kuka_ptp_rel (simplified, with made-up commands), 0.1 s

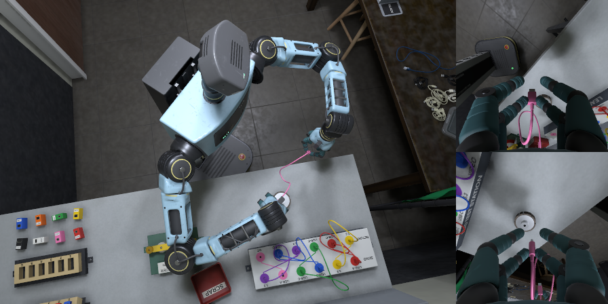R joints 56 54 -55 124 82 -91 -109, 402 -136 173, 4 26 -96, -99 13 -1, 23, tips 18 -19 131, 19 19 131, -19 11 130, -19 -11 130. L joints 61 46 -58 118 -99 101 57, 409 136 178, -2 -14 -99, 99 -14 0, 23, tips 19 20 131, 19 -19 131, -19 -13 131, -19 14 131. Torso joints 729. Base. Camera 290 -283 1209, -14 21 -97, 83 56 0

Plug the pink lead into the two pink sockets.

R: PTP_REL {A1 -0.03, A2 0.05, A3 0.02, A4 -0.04, A5 0.03, A6 0.04, A7 -0.09}
R: GRIP(22.1)
L: PTP_REL {A1 0.02, A2 -0.10, A3 -0.03, A4 -0.07, A5 -0.03, A6 0.04, A7 0.02}
L: GRIP(23.5)
SET_base({forward 0.2, left -0.1, turn_left -0.37})
